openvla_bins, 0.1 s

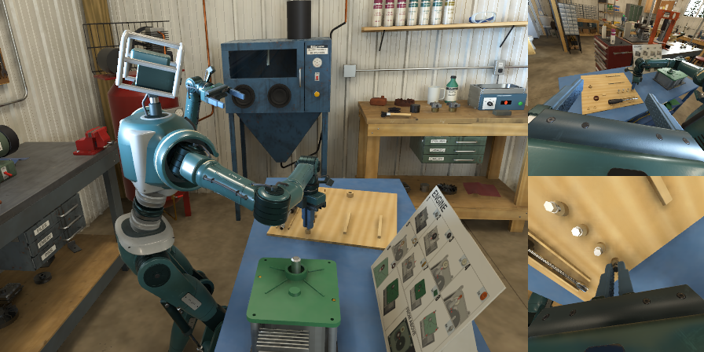R 147 160 1310, 4 92 38, 68 25 -69, 9. L -126 -299 1554, 79 41 -46, -61 42 -67, 110. Base. Camera 682, -4 -93 -37

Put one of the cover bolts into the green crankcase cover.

128 123 126 128 128 128 1 128 128 128 128 128 128 255 128 128 128
